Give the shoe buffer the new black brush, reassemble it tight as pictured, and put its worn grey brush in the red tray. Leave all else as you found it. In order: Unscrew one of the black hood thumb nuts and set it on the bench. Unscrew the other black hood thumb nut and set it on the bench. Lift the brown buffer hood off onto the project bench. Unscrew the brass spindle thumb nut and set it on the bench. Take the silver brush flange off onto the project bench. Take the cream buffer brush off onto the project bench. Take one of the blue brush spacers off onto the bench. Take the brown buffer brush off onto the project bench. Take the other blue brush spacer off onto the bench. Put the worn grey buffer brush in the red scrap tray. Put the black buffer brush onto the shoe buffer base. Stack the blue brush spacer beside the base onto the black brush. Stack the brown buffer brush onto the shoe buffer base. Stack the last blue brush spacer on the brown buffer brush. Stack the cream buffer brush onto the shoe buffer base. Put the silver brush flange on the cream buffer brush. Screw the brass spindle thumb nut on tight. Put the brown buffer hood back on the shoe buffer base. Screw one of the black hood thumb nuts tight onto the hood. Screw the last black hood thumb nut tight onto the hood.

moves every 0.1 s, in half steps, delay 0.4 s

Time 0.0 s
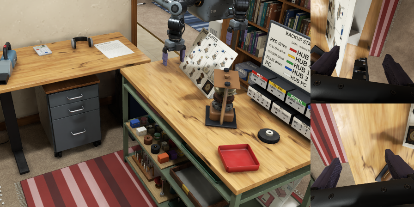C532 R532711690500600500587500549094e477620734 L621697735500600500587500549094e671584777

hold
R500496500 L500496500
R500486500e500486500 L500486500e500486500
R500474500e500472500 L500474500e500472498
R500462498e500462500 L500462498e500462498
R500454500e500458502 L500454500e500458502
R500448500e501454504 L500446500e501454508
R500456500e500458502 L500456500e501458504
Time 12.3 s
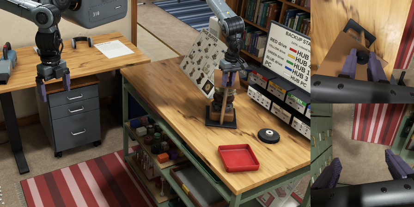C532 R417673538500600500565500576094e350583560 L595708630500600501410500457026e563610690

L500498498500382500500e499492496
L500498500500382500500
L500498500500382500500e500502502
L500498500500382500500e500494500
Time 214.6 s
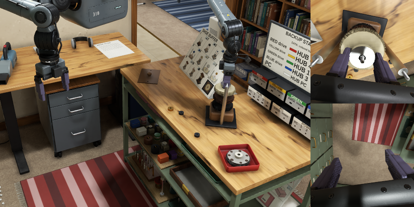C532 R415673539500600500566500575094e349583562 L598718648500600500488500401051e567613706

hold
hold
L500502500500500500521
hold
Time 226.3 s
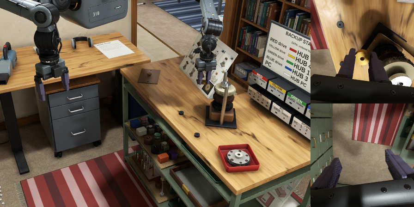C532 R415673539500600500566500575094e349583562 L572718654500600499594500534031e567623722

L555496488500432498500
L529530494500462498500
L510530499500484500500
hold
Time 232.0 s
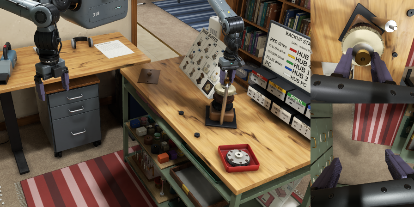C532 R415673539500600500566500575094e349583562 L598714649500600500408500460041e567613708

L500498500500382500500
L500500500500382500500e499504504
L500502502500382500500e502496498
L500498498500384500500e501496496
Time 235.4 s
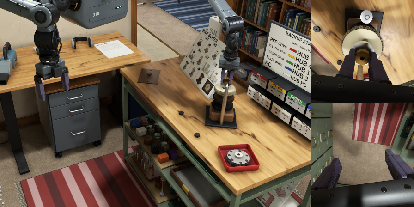C532 R415673539500600500566500575094e349583562 L597714648499600499595500468030e568613708

L502502502500618498500e499488496
L502502502500620498500e500502502
L502502502500620498500
L502502502500618500500e499498496
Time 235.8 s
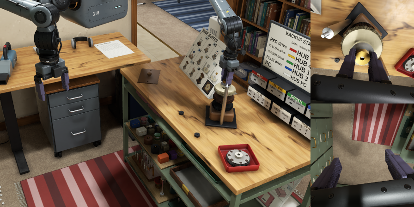C532 R415673539500600500566500575094e349583562 L597714648500600500534500406030e567608706

L502502502500618500500e503506504
L502502502500618498500e501506504
L502502502500618498500e500500502
L502502500500618500500e500504498
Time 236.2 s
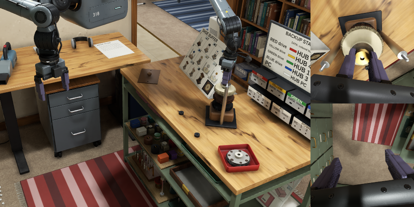C532 R415673539500600500566500575094e349583562 L597714648500600500447500415030e567606705

L502502500500618500500e502504502
L502502500500618500500
L502502500500614500510e499490492
L500502500500594500500e502498502
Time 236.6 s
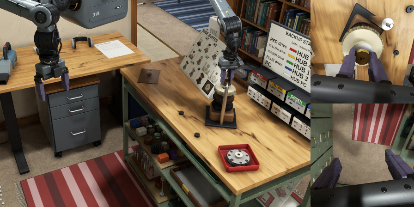C532 R415673539500600500566500575094e349583562 L597714648500600500401500488030e567606705

L500500502500568500500
L500500502500536500500
hold
L500500498
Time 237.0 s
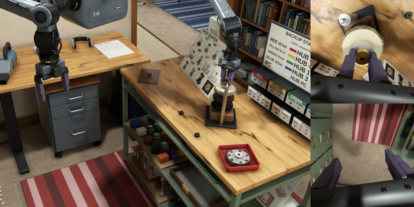C532 R415673539500600500566500575094e349583562 L597714648500600500426500568030e567605704

hold
hold
hold
L500500500500450500500
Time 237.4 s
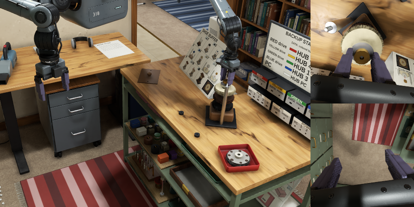C532 R415673539500600500566500575094e349583562 L598714649500600500444500583040e567605704

L500500500500400500500
L500502502500384500500
L500500500500384500500
L500500500500384500500
L500500500500382500500
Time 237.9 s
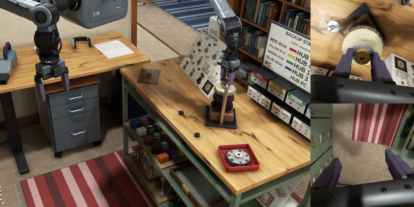C532 R415673539500600500566500575094e349583562 L598714648500600500432500573040e567606704

L500500500500382500500
L500500500500384500500
L500500500500384500500
L500500500502382500500
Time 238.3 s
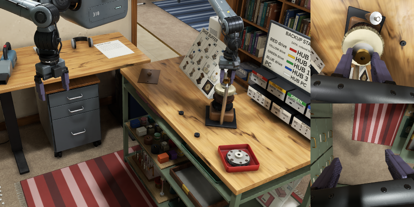C532 R415673539500600500566500575094e349583562 L598714649500600500400500493040e568612707

L500500500500382500500e500514502
L500502498500384500500e500504498
L500500500500384500500e501502496
L500500500500382500500e500500500
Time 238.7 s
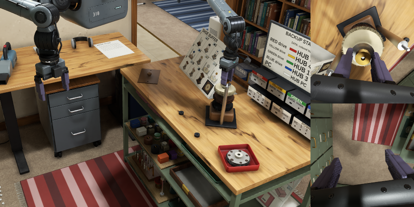C532 R415673539500600500566500575094e349583562 L598714649500600499443500418040e567617710

L500500502500382500500e502502498
L500500500500384500500e501496496
L500500500500382500500
L500500500500382500500e500502500
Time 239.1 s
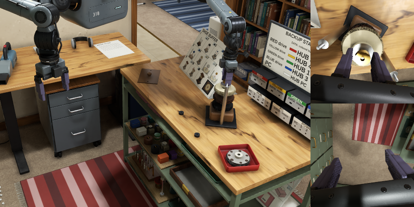C532 R415673539500600500566500575094e349583562 L598714648500600500529500404040e567619710

L500500502500382502500e498500502
L500498498500384500500e500496498
L500500500500384500500
L500500498500382500500e498510502
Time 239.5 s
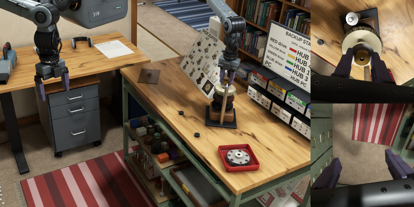C532 R415673539500600500566500575094e349583562 L598714648500600500593500463040e567619710

L500502500500382500500
L500500498500388500460
L500500502500408500500
L500500502500432500500
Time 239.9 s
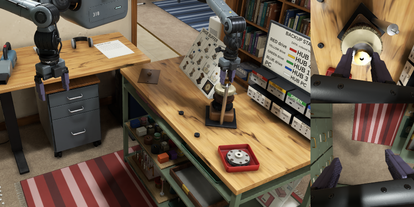C532 R415673539500600500566500575094e349583562 L598714648500600500587500549040e567620710

L500500500500464500500
hold
hold
hold
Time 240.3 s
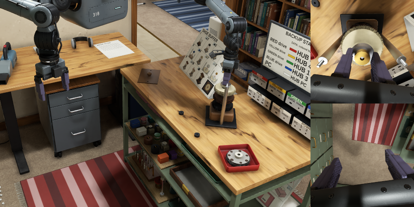C532 R415673539500600500566500575094e349583562 L598714648500600500523500597036e567623710

hold
L500500502500500500500
L500500502500508500500
L500502502500550500500e502486498
L500502502500594500500
L500502502500614500500
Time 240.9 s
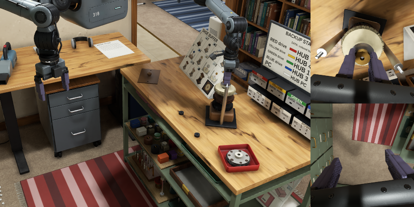C532 R415673539500600500566500575094e349583562 L597714648500600500508500600031e567624710

L500502502500618500500e505468491
L500502502500618500500
L500502502500620500500
L500502502500618500500e502476490
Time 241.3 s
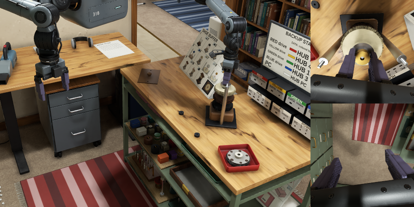C532 R415673539500600500566500575094e349583562 L597714648500600500543500590031e567622710

L500502502500618500500
L500502502500620500500
L502502502500620500500
L502502502500618500500
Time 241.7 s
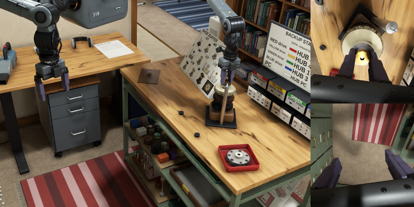C532 R415673539500600500566500575094e349583562 L597714648500600500597500523031e567616709

L502502502500618498500
L502502502500618498500
L502502502500620498500
L502502502500620498500
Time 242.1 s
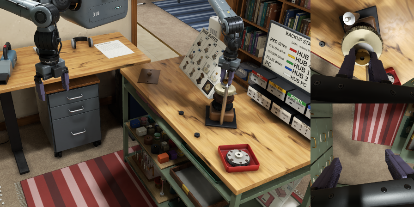C532 R415673539500600500566500575094e349583562 L597714648499600500578500438031e567611707

L502502502500618498500e500492498
L502502502500618500500e503504504
L502502502500618500500e500508502
L502502502500618500500e500504500
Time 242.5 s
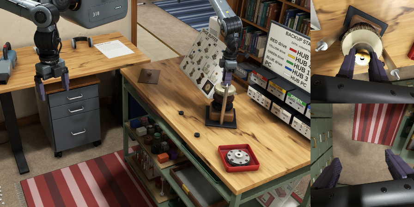C532 R415673539500600500566500575094e349583562 L597714648500600500500500400031e567607705

L502502502500618500500e502498502
L502502502498620500500e500498502
L502502502500620500500e502498502
L502502502500618500500e500504500
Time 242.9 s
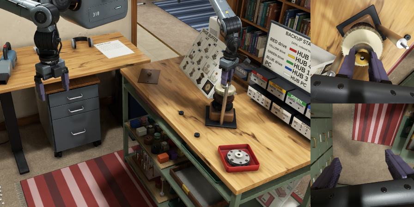C532 R415673539500600500566500575094e349583562 L597714648500600500422500437031e567606705

L502502502500614500510
L500502502500594500500e500498498
L500502502500568500500
L500500502500536500500
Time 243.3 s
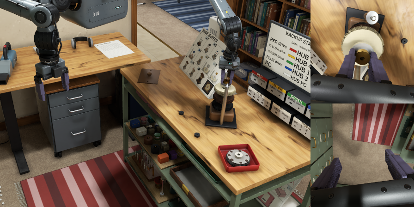C532 R415673539500600500566500575094e349583562 L597714648500600500402500522031e567606705

hold
L500500498
hold
hold
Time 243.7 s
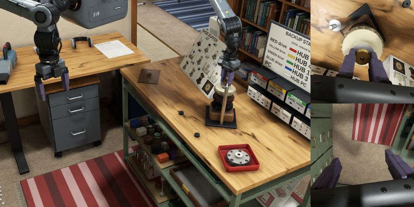C532 R415673539500600500566500575094e349583562 L597714648500600500440500580031e567606704

hold
L500500500500450500500
L500500500500402500500
L500502502500384500500
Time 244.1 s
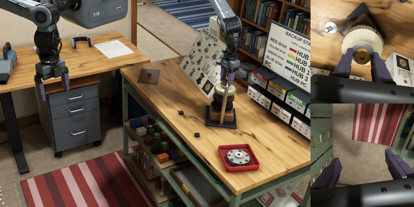C532 R415673539500600500566500575094e349583562 L598714649500600500444500583041e567605704

L500500500500382500500
L500500500500384500500
L500500500500384500500
L500500500502382500500
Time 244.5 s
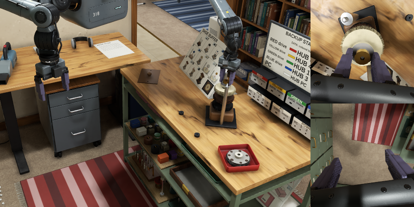C532 R415673539500600500566500575094e349583562 L597714648500600500412500547041e567608705

L500500500500382500500
L500500498500384500500
L500500502500382500500
L500500498500382500500
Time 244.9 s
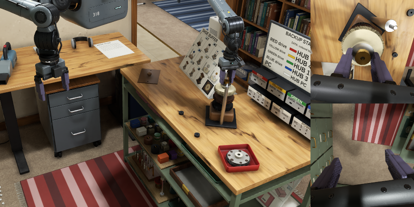C532 R415673539500600500566500575094e349583562 L597714649500600500408500460041e568613708

L500502500500384500500e498516502
L500500500500384500500
L500500500500382500500
L500502502500382502500e501502496
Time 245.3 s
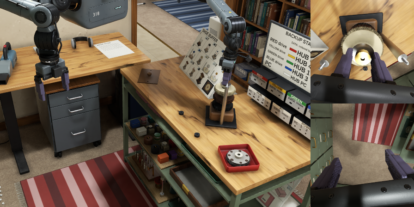C532 R415673539500600500566500575094e349583562 L597714649500600500474500403041e567618710

L500500500500382500500
L502498498500384500500e501496496
L500500500500384500500
L500498500500382500500e500500500
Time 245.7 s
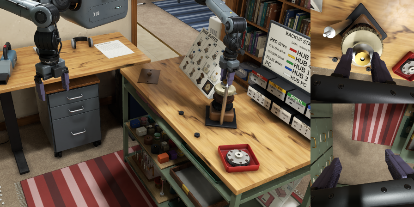C532 R415673539500600500566500575094e349583562 L597715649500600500559500419041e567623711

L498502502500382500500e502498498
L500500500500382500500e502492498
L500500498500382500500
L500498500500384500500e500500500
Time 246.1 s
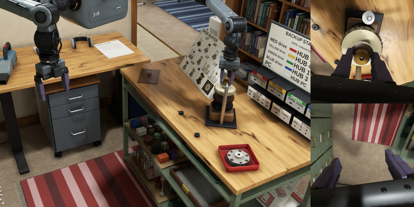C532 R415673539500600500566500575094e349583562 L598714648500600500600500496041e567622710

L500502500500388500460
L502498500498408500500
L500500500500432500500e498506502
L500500502500464500500
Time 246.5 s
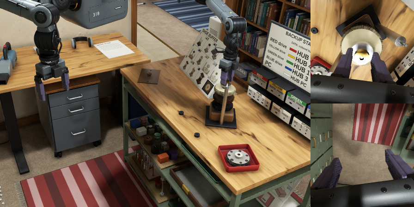C532 R415673539500600500566500575094e349583562 L597714649500600500566500575041e567622710

L500500498
L500500502500498500500
hold
hold
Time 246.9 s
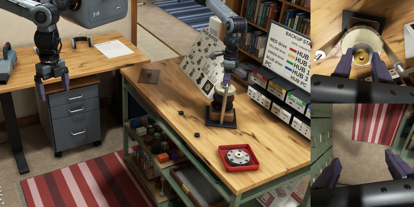C532 R415673539500600500566500575094e349583562 L598714649500600500510500600034e567623710

hold
L500500502500550500500
L500502502500600500500
L500502502500616500500e503480495
L500502502500618500500
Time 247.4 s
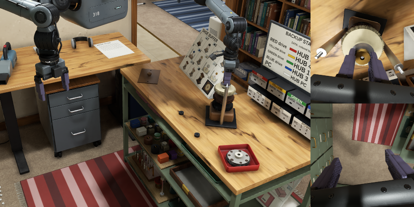C532 R415673539500600500566500575094e349583562 L598714648500600500507500600030e567623710

L500502502500620500500
L501502504502620500500
L501502504502618500500e501474490
L501502504500618500500
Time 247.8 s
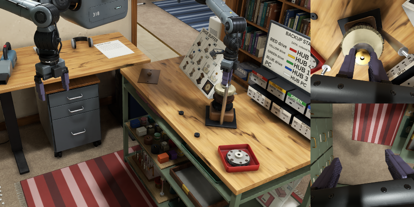C532 R415673539500600500566500575094e349583562 L598714648500600500562500579030e567621710

L501502504500618498500
L503502504502618498500
L503502504502618498500
L503502504500618498500e499472492
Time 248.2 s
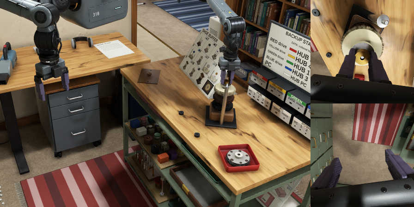C532 R415673539500600500566500575094e349583562 L597714648500600500600500500030e567616709

L503502504500618498500
L502502502500618498500
L500502502502620500500
L500502502500618500500e499492494
